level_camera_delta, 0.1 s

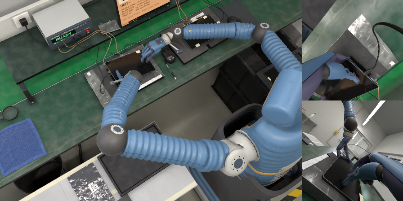R 31 1616 985, -54 77 -34, -65 -64 -41, 14, tips 15 21 144, 15 65 142, 6 35 82, -9 31 70. L -125 1603 886, -50 39 77, -22 -92 33, 7, tips 7 -33 145, 24 -54 139, 11 -56 145, -10 -64 141. Camera 1678, 4 91 41, 100 -4 0

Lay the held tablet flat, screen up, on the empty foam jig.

R500506499500500500508t498483496i500500500m500501501r500500500 L495502488493504497517t504512500i500489501m499492497r500496498
